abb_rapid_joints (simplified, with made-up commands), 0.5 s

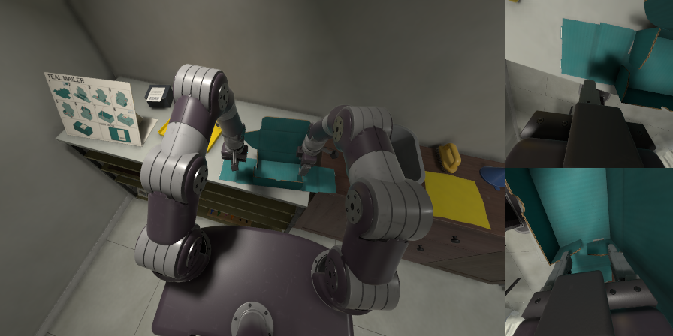R joints -6 34 44 69 3 31 -87, 490 -134 934, 3 3 -100, 100 2 3, 70. L joints -8 42 13 105 -7 20 15, 439 149 947, 0 4 -100, 2 -100 -4, 0. Torso joints 810. Base. Head 9 59. Camera 6 11 1671, 51 8 -86, 15 -99 0
T_ROB_R: MoveAbsJ [-6.3,33.8,43.8,69.4,3.4,31.2,-87.4], v10, fine, tool0;
T_ROB_R: g_MoveTo 69.7;
T_ROB_L: MoveAbsJ [-7.6,42.4,12.8,104.8,-7.1,20.5,15.2], v10, fine, tool0;
T_ROB_L: g_MoveTo 0.0;
Set_torso [810.2];
Set_base [0.0,0.0,0.0];
Set_head [8.7,58.9];

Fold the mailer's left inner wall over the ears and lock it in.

T_ROB_R: MoveAbsJ [-6.1,36.1,43.5,68.0,3.8,32.0,-87.9], v20, fine, tool0;
T_ROB_R: g_MoveTo 70.4;
T_ROB_L: MoveAbsJ [4.2,54.9,13.5,92.8,-15.6,18.7,11.7], v300, fine, tool0;
T_ROB_L: g_MoveTo 1.4;
Set_base [-0.1,0.1,0.0];
